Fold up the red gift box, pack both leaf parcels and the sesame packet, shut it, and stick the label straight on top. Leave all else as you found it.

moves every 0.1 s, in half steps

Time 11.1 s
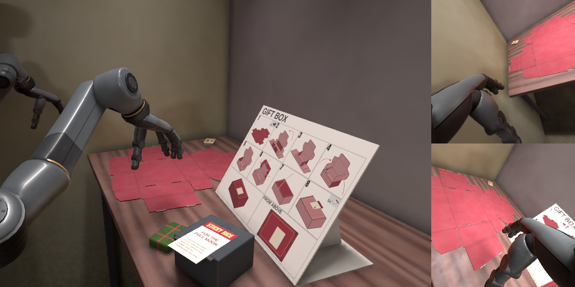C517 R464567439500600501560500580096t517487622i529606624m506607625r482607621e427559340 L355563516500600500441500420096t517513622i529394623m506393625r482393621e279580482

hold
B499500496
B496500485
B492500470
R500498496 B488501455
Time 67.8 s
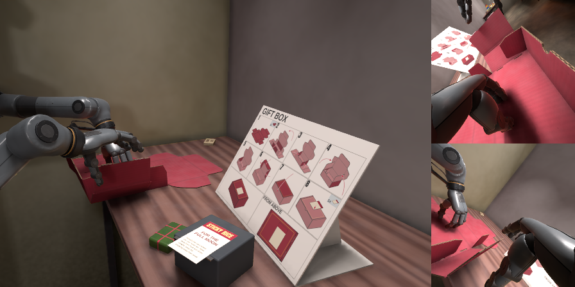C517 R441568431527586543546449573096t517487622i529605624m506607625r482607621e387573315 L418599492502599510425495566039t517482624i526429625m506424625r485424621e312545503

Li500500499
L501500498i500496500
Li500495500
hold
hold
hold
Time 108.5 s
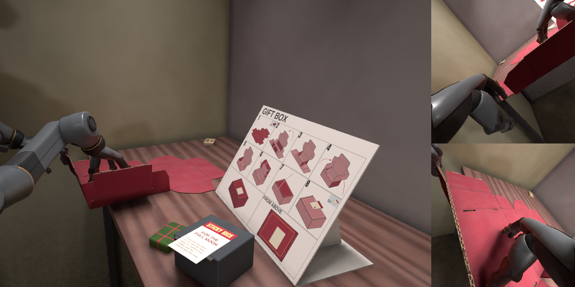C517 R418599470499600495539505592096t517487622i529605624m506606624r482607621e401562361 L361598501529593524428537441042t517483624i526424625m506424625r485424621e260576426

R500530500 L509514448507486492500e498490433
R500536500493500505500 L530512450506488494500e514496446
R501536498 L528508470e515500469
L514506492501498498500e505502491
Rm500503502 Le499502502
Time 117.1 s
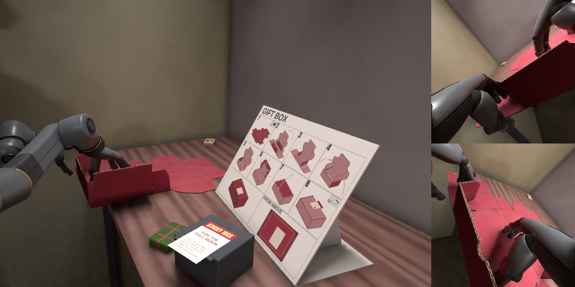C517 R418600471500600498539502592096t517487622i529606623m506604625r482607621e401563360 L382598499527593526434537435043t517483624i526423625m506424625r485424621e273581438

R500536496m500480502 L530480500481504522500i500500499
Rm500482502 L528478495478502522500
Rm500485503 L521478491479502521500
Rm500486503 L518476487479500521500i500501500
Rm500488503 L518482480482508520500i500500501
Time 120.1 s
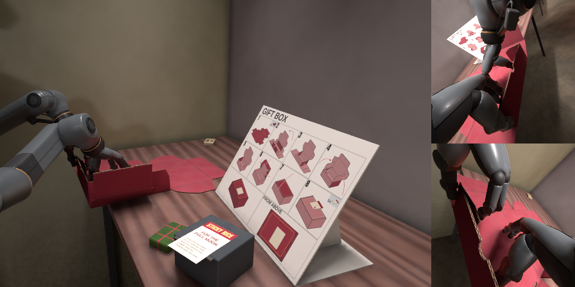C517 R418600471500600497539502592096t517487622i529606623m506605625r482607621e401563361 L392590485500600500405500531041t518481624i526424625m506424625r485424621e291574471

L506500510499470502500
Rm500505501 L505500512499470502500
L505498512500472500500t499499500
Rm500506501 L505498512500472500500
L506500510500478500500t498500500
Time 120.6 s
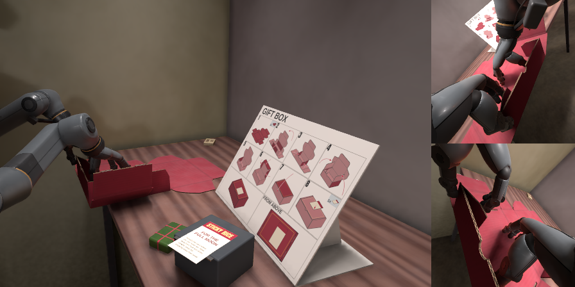C517 R418600471500600497539502592096t517487622i529606623m506605625r482607621e401563361 L392588487500600500400500501041t517481623i526424624m506424625r485424621e291576467

hold
Rm500507500 Lt499500500
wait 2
Rm500508500
L504506505
L504508505
Lt500500501
Rm500508499
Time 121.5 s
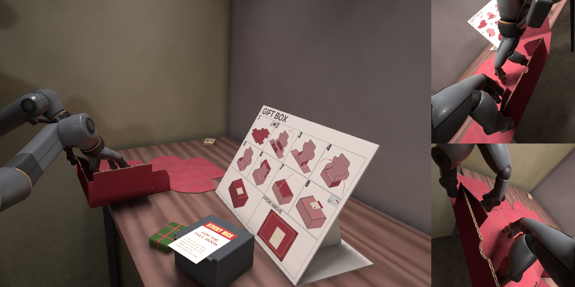C517 R418600471500600497539502592096t517487622i529606623m506606625r482607621e401563361 L393588487501600500400501499042t516483624i526424624m506424625r485424621e291576466

Rm500509499
Li500501501
hold
Rm500509500
Lt500499499
hold
Li500500499
hold
Rm500510500
hold
hold
hold
hold
Li500499500
Rm500511499 Lt501498500
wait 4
Lt500499500
hold
Rm500512498
Li500501501
Lt499499500
hold
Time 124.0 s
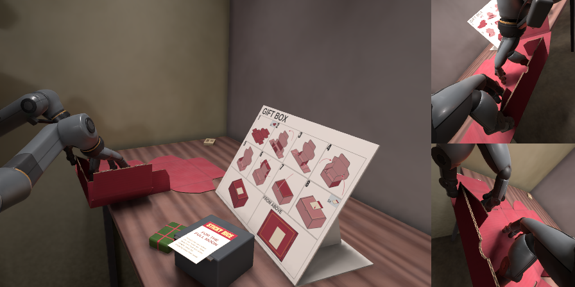C517 R418600470500600497540503592096t517487622i529606623m506607624r482607621e401563361 L393588487501600500400501499042t517482624i526424625m506424625r485424621e291576466

hold
Rm500511499
Li500500499
Rm500505501
Rm500504501
Rm500502501 Lt501500500
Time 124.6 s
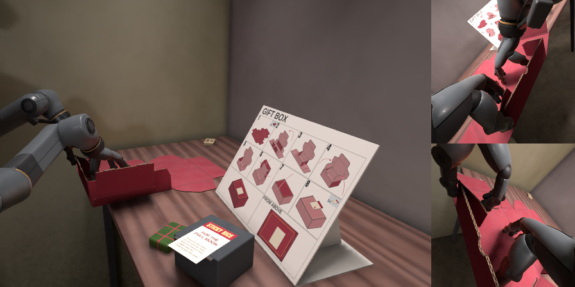C517 R418600471500600497540502592096t517487621i529606623m506613624r482607621e401563361 L393588487501600500400501499041t516482624i526425625m506424625r485424621e291576466

hold
Rm500501501
Rm500500501 Li500499500
Rm500499501
Rm500498502
Rm500497502 L504504505
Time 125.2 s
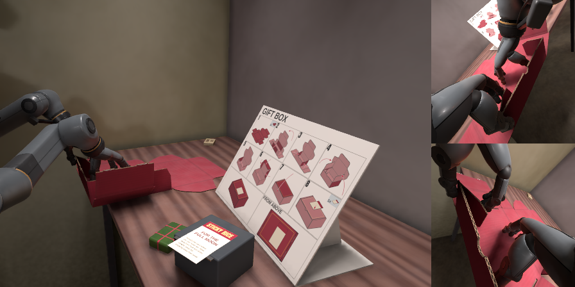C517 R418600471500600498539502592096t517487622i529606623m506612623r482607621e401563361 L393588487501600500400501499042t517482624i526424624m506424625r485424621e291576466

hold
Rm500496502 Lt499500500
Rm500495503
hold
Rm500494503 Lt499499500
Rm500493503
hold
Rm500492503 Li500501501
Rm500492503
Rm500491503
Rm500490503
Li500500499
Rm500489503 Lt500499499
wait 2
Rm500488503
hold
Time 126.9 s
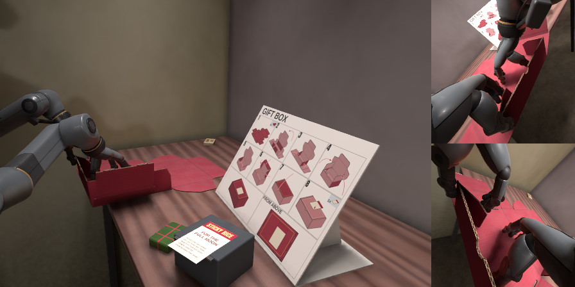C517 R419600471500600498539502592096t517487622i529606623m506609624r482607621e401563361 L393589487500600500400500499042t517483623i526424624m506424625r485424621e291576466

Rm500488504
Rm500487504 Lt499498500
hold
Lt499498501
Rm500486503
hold
L503492506500496500500t499503500i500496500m500496500r500496500
R497534489m500485503 L504462518500484500500t499508500i501491500m500492500r499492500
R495534488489502508500 L512440536499478493500t499509499i501490500
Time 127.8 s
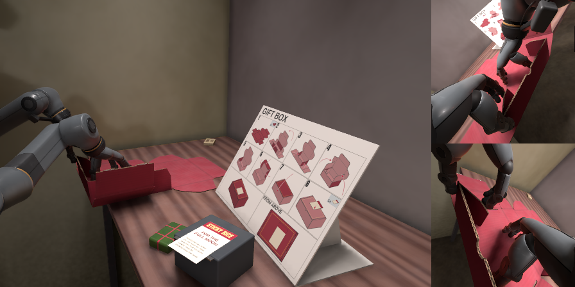C517 R419600471500600498539502592096t517487622i529606623m506609624r482607621e401563361 L393585489501600500400501494048t516485624i527420625m506421625r485421621e292576467

R496534491490502506500 L531452563501490482500t500508499i501495500
R498532492490500506500m500483503 L549478584501504473500i500499500
R498532495492500507500 L558492594500510470500t501500500i500502500e530488516
R498530495492500507500m500482503 L558496594503508470500e532490516
R497530494492500507500 L554502587508504465500
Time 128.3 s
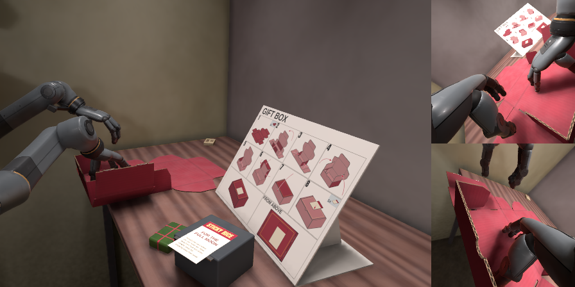C517 R418600472501600501540499592096t517487622i529606623m506609624r482607621e400564359 L404577507520598500402520493060t516492623i527416625m506416625r484416621e300573472

R496528495492500507500m500483503 L548508579509500464500
R496528495493500505500m500482503 L540516568510494465500t500499500
L536522559510488465500
R496526495493500505500 L532524554510486465500
L533524552513486464500
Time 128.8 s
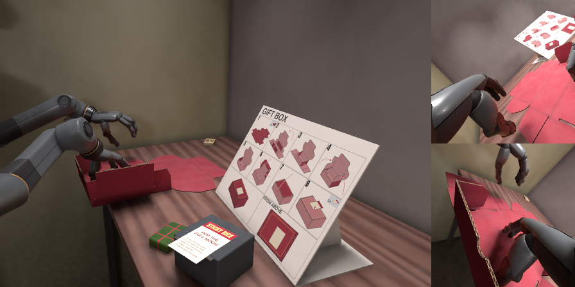C517 R419601472503600503540496591096t517486621i529606623m506607625r482607621e400565359 L417580528553584511416554492058t517490623i527417625m506416625r484416621e303574470

R495526497494500506500 L532524554513486464500
L527522547510488469500
R495524497493498505500 L515516527506492485500
Rt501502501
R494526494t501503501m500486502
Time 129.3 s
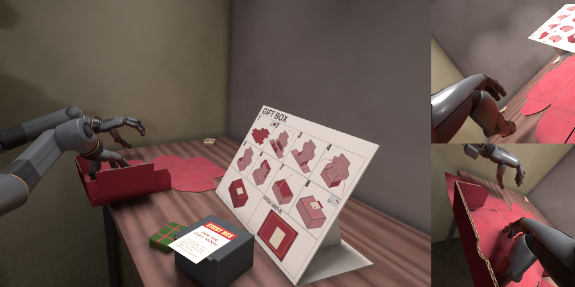C517 R419601472503600504540495591096t516485621i529606623m506605625r482607621e400565359 L423583538567570522430570490058t517490623i527417625m506416625r484416621e306574470

hold
Rt501504501
Rt502505501m500487502
L500502500
Rt502505501 L498500499
Rt502505501m500488502
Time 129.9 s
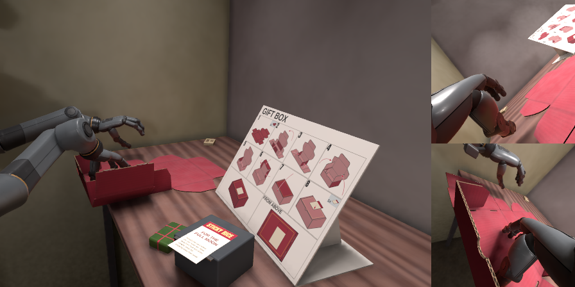C517 R418601472503600504540496592096t517488621i529606623m506606625r482607621e400565359 L422582537567570522430570490058t517490623i527417625m506416625r484416621e306574469

hold
hold
hold
R495526497495500504500m500489502
hold
hold
hold
Rm500490501
hold
hold
hold
Rt503503501m500491502
hold
hold
Rm500492502
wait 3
Rm500493501
hold
hold
Rm500493502
hold
Rm500494502
hold
Rt503503500m500494502
hold
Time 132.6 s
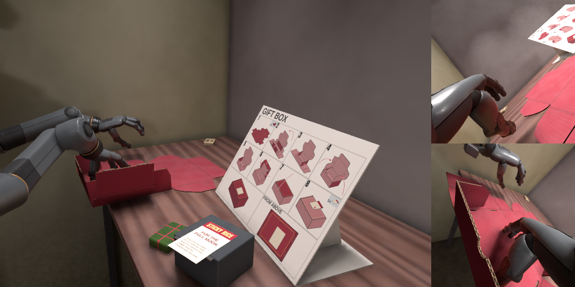C517 R418601472502600503540496592096t517489622i529606623m506606625r482607621e400565359 L422582537567570522430570490058t517490623i527417625m506416625r484416621e306574469

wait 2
Rt504503501m500494502
hold
L507516504
R497526498 L514538508
R498526499498500499500 L516544509
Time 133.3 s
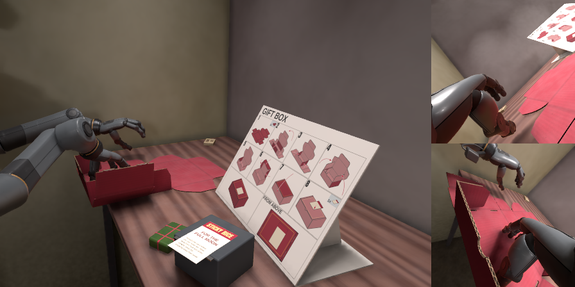C517 R418601472502600503540496592096t517489621i529606623m506606625r482607621e400565359 L423585537567570522430570490058t517490623i527417625m506416625r484416621e306574470

R503524502504500489500 L510528508
R504522500510502478500m500496501
R504522497515502474500t503505501 L502502501
R504522497516502475500m500499500
R504522497516502472500m500501500
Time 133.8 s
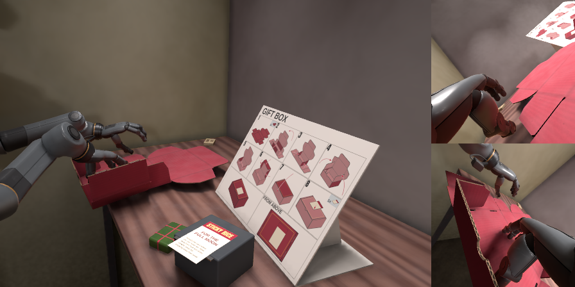C517 R418600472520597512537481591096t519485621i529606623m506603626r482607621e397568355 L424589538567570523430571490058t517490623i527417625m506416625r484416621e307573470

R504524497513502477500t501507502 L506506497500504500500
R506524501509502489500m500502499 L514506483503516502500
Rt500507501m500503499 L518504471507526504500
R511526501m500504499 L520502468508530507500
Rt500507502m500505500 L516494472506528506500
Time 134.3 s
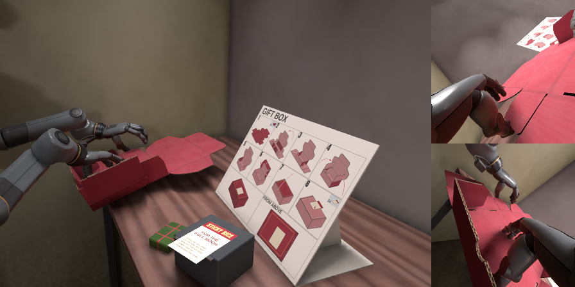C517 R418599472530594517536472589096t518485620i529606623m506604624r482607621e395570352 L427589532569571515428569505058t514491623i527417625m506416625r484416621e307570475

Rt499507502 L506480473503520502500
Rm500504500 L497470473503516504500t505497501
Rm500504500 L493466471502516508500t507497501
L493468467503518511500t508497501
L493470464506522515500t508498501
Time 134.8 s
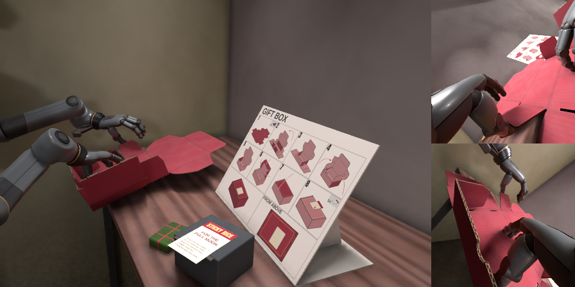C517 R417599472530594517536473589096t517485621i529606623m506607624r482607621e395570353 L425581526567574508427565520058t514491623i527417625m506416625r484416621e304567479

R513524501500500500500 L501476469506524517500t506498500
R512526502496500507500e509492500 L515490476503524520500
R514526503494500515500t499506501 L528500479501522523500
R517526503492500518500 L536506476501522523500t500499500
R515528502490500517500 L541510475500520525500t499499500
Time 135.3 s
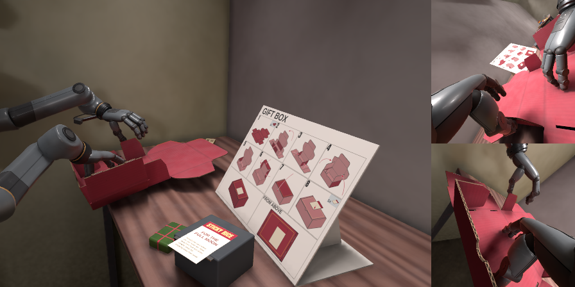C517 R418600472520597512538480590096t517486621i529606623m506608624r482607621e398568354 L428577516552585496423549541057t521490624i527417625m506416625r484416621e311559486

R512528502491500516500m500501501 L547516473499518527500t498499500
R512528502491500516500 L550524473497514526500t498499500
R512528502491500516500m500500501 L549532474495508525500t498499500
R511530501490500515500 L548540476495504525500t498499500
R511530501490500515500 L542544478495502525500
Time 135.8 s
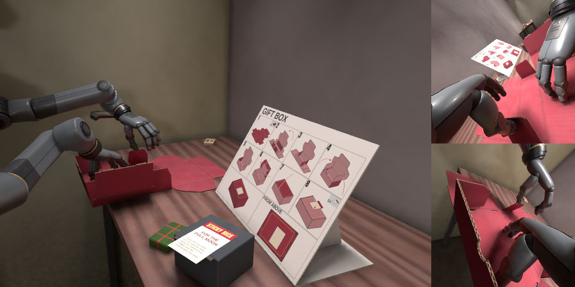C517 R419601473505600502540496592096t517486621i529606623m506608625r482607621e400564360 L439583508529595489419531549057t518490624i527417625m506416625r484416621e330549487

R509530500490500513500 L536544476498500520500
R505530498492500510500 L529544477
Rt500497500m500501501 L521544479499500502500t499500500
Rt500496500 L516544484
Rm500502501 L513538489
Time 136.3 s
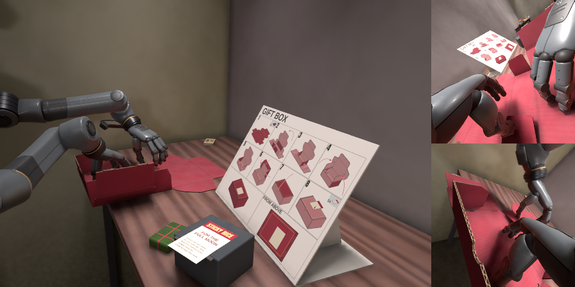C517 R419600473502600502540497592096t516489622i529606623m506606624r482607621e401563360 L445594501521597488416524549057t516490624i527417625m506416625r484416621e339547482

Rt501497499 L509524496
L504516500
Rt501497499
L498504508500504500500t501498500
Rt501499500m500502501 L488484518504516500500t501497500
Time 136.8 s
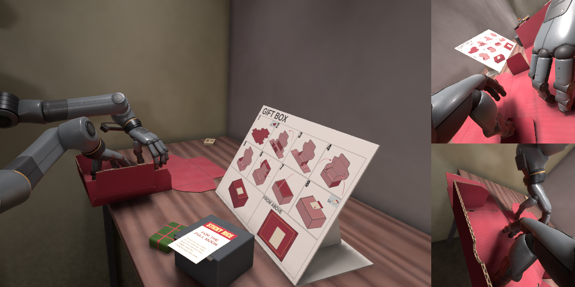C517 R419601473502600503540497592096t517486621i529606623m506607624r482607621e401564360 L445595500520597489417523551057t516490623i527417625m506416625r484416621e339546481

Rt501501500 L483466527510524499500
R504530497 L480468528516526500500
Rt500502500m500503501 L477480524521526500500t501500501
Rt500503501 L477488524525526500500t500501500
Rt500504501 L484492521521522500500
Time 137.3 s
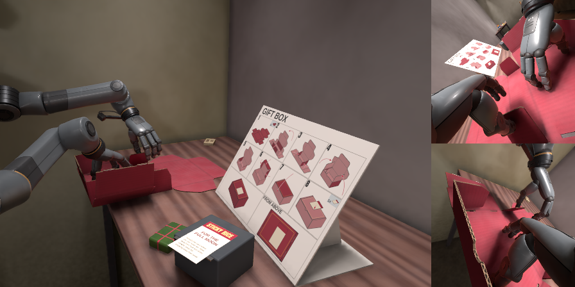C517 R419601473502600503540497592096t517487621i529606623m506607624r482607621e401564360 L439587507520598501432513572056t517489624i527417625m506416625r484416621e338542486

Rt500505502m500503502
hold
Rt500505501 L504506505
Rt500505501m500504501 L504506505
Rt500504500
Rt500501500
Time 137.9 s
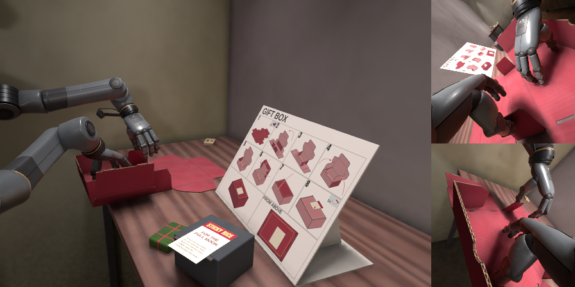C517 R419600473502600503540497592096t517491622i529606623m506607625r482607621e401564360 L437586508520598504435510575057t517490623i527417625m506416625r484416621e338542486

L506508506
hold
Rt500501500 L506508506
Rm500505500
hold
Rt501502501
Rm500505500
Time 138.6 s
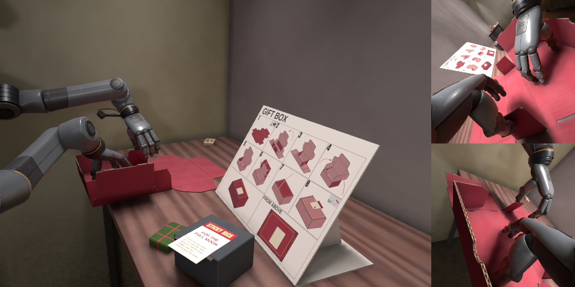C517 R419600473502600503540497592096t517491622i529606623m506606625r482607621e401564360 L438587508520598504435510575057t517490623i527417625m506416625r484416621e338541486

hold
hold
Rt500501500
hold
Rm500506500
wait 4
Rm500506499
hold
hold
Rm500506500
Rt501501500
hold
hold
Rm500506501
hold
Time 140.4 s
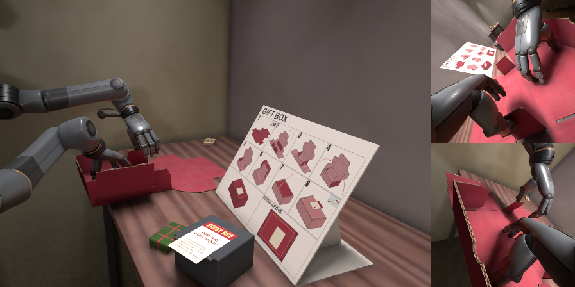C517 R419601473502600502540497592096t517491622i529606623m506607624r482607621e401563361 L438587508520598504435510575057t517490623i527417625m506416625r484416621e338541486

hold
hold
hold
Rm500507500
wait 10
Rt500501500 L499508511502504501500t500496500i500504500m500504500r500504500
L493510517503508502500t500495500i499505500m500505500r500505500
L491510520506508501500t500495500m500505500
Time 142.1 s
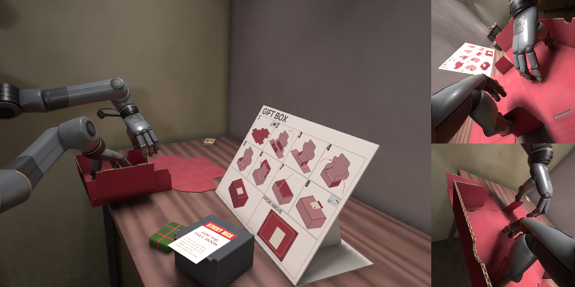C517 R419600473502600502540497592096t517491622i529606623m506607625r482607621e401563360 L437587510519598505437509577052t517488623i527419625m506419625r484419621e338540486

Rm500507500 L491510520506508501500t500495500i500505500m500505500r500505500
L489512519505508503500t500496500i500505500m500505500r500505500
L491510520505510503500t500496500i500505500m500505500r500505500
L491510520504510500500t500496500i500505500m500505500r501506500
L492510518504508500500t500496500i500505500m500505500r501506500
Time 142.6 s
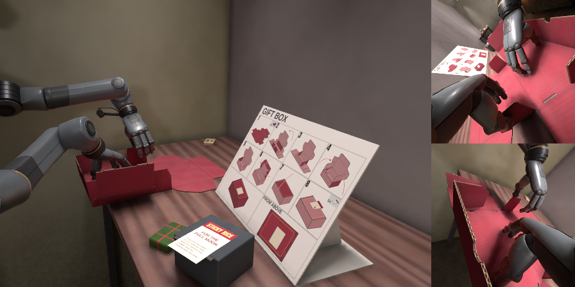C517 R419600473502600503540497592096t517491622i529606623m506607625r482607621e401563360 L433588514519598509444503583039t517482623i526427625m506426625r485426621e338539487

L491512520506508501500t500496500i500505500m500505500r501506500
L492510518505508503500t500496500i500505500m500505500r501506500
Rm500508500 L496508511t500496500i500505500m500505500r501506499
L502508505500502500500t500496500i500505500m500505500r501506499
L504508505t500496500i500505500m500505500r501506500
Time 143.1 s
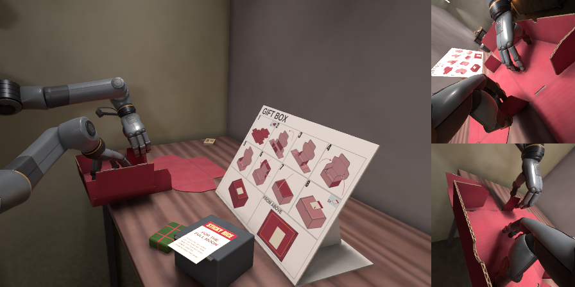C517 R419600473502600503540497592096t517491622i529606623m506608625r482607621e401563360 L431589517519597512448500586026t517476624i525434625m506434625r486436621e338538488

Lt500496500i500505500m500505500
Lt500495500i500505500m500505500r500505500
Rm500506499 Lt500495500i500505500m500505500r501506500
Lt500495500i500505500m500505500r501506500
Lt500495500i500505500m500505500r500505500
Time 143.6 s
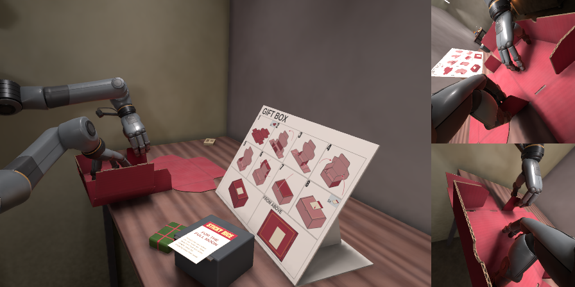C517 R419600473502600502540497592096t517491622i529606623m506608624r482607621e401563360 L431589517520597512448500586012t517470624i525441625m506441625r487444621e338538488

Rm500506500 Lt500495500i500505500m500505500r500505500
Lt500495500i499505500m500505500
Rm500505500 Lt500495500i500505500m500504500
Lt500495500m500503500
Lt501494498i500504498m500502499r500504500
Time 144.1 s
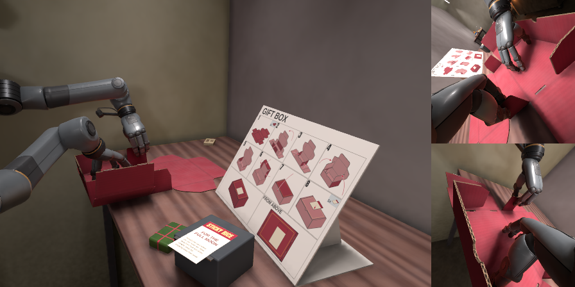C517 R419601473502600502540497592096t517491622i529606623m506608624r482607621e401563360 L431589517520597512448500586001t517464624i524447625m506447625r487449621e338538488

Lt502484494i499508496m500504497
Rt501501500m500505501 Lt503476489i499513493m500507495
Rm500504501 Lt503475489i499513494m500507496r500506497
Lt503475489i499514494m500508496
hold
hold
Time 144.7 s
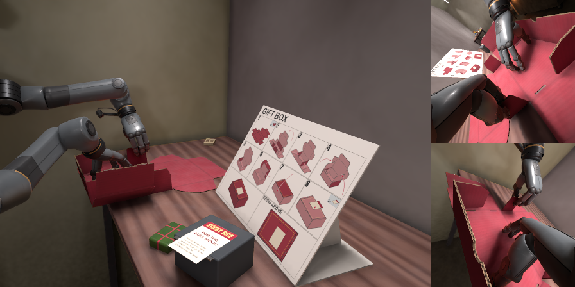C517 R419600473502600502540497592096t518491621i529606623m506608624r482607621e401563360 L431590517520597512449500586000t517462623i524449624m506448624r487451621e338538488

Lm500507497
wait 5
Rt500501501m500504501
hold
hold
Rt500501500m500504500
hold
hold
Le506510490
Le512516482
Le513514480
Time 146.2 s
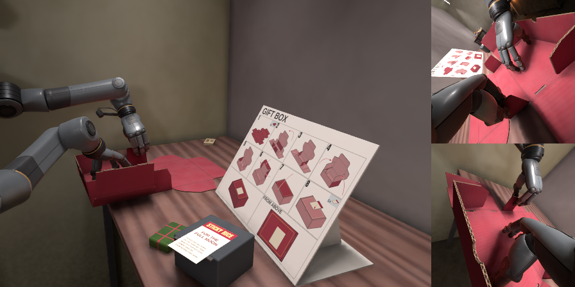C517 R419600473502600502540497592096t518491622i529606623m506608624r482607621e401563360 L431589517520597511449500586000t517462623i524449624m506448624r487451621e340540486

L503506502e512512482
Le508508490
hold
Rm500503500
hold
Rm500503501
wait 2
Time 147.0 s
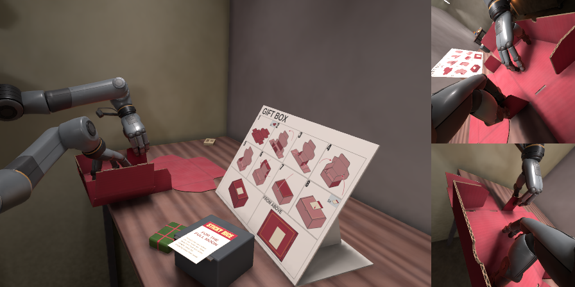C517 R419600473502600502540497592096t518491622i529606623m506607624r482607621e401563361 L431589517520597512449500586000t517463623i524449624m506448624r487451621e341541483

hold
L490498497501500498500
L477490487503500495500
Rm500503501 L469488483504498493500
L464492482505498491500
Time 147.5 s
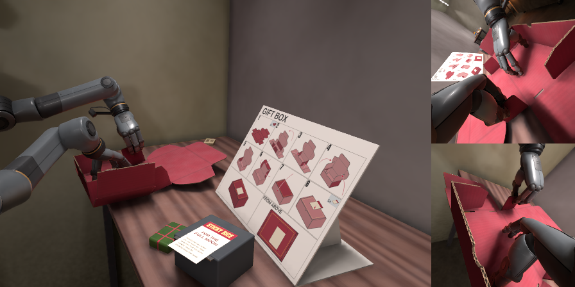C517 R419600473502600503539497592096t517491622i529606623m506607625r482607621e401563360 L427587514524596515448500586000t516463623i524449624m506449624r487451621e333550484

L463494480506500490500t504474489i499512495r500504498
L464496478508500486500
L463502475511500481500
Rm500500501 L462508474512500479500i499513494m500505497r500502499
L462516474510500483500
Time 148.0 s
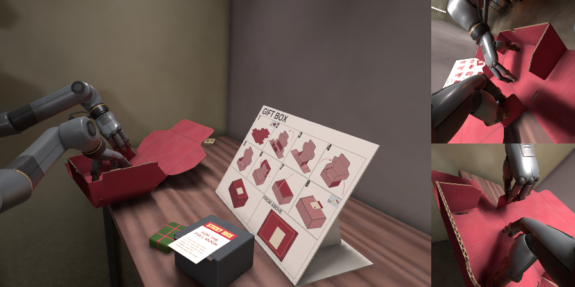C517 R419601474501600502539497592096t517490622i529606623m506610624r482607621e401563361 L417586509540588525448499585000t516463623i524449625m506450624r487452620e314564480

Rm500498501 L464526478508500486500
L466534479503500490500
Rm500496502 L469542481500500496500t507475489m500505498
Rm500495502 L475550484496502507500
Rm500494502 L481552489491502516500t506476489i499515493m500506497r500502499
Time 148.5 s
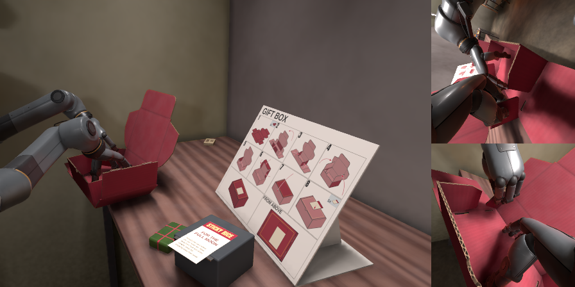C517 R419601473501600502539498592096t517491622i529606623m506612624r482607621e401563361 L409589503548583529448500586000t515462623i524448625m506449624r487451620e301571474

Rm500493502 L490544497490500513500
Rm500492502
Rm500491502
Rm500490503 L506524506497500505500
Rm500489503
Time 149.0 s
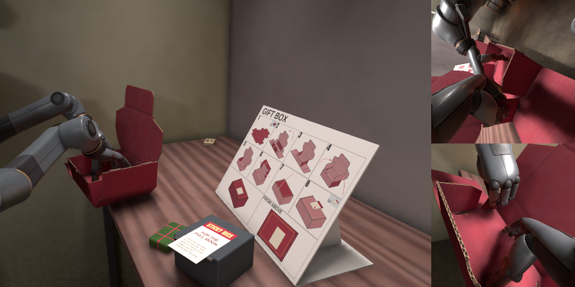C517 R419601473501600502539498592096t517491622i529606623m506611624r482607621e401563361 L407592502544586527448500586000t515461622i524447625m506449624r487450620e300572474

hold
Rm500488503
Rm500487503
Rm500486503
hold
Rm500485503
Rm500484503
Rt501501500
Rm500483503
Rm500482503
hold
Rm500481503
hold
Rm500480503 L506524506
L504526505
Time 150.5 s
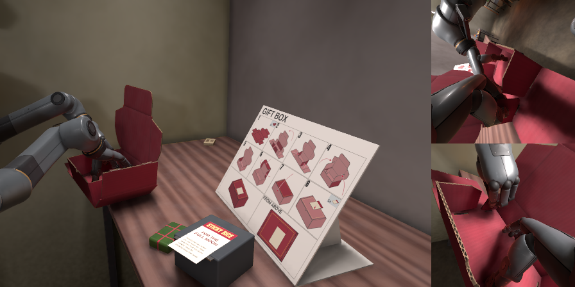C517 R419601474501600502539497592096t518490621i529606623m506610624r482607621e401563361 L406592502544586526448500586000t515461622i524447625m506449624r487450620e300572474

Rm500479503 L503528504
L503526504
Rm500478502 L504524505
hold
Rm500478502
hold
